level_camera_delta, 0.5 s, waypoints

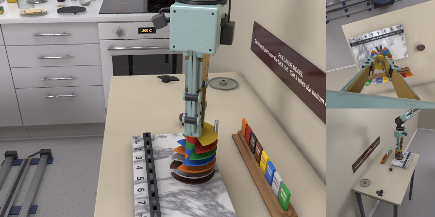R 65 349 603, 0 100 0, 29 0 96, 28. Base. Camera 1377, 0 47 88, 100 0 0

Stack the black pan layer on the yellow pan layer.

R500499500500499500517 B500500500
